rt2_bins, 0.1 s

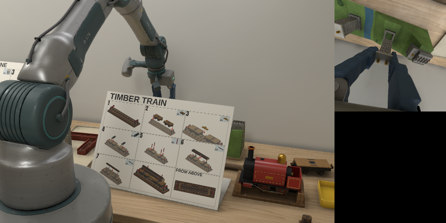R 741 182 979, 31 7 -95, -27 96 -2, 31. Base. Camera -391 -608 1439, 78 53 -33, 56 -83 1

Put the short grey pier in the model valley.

0 128 128 121 128 129 128 195 128 128 128
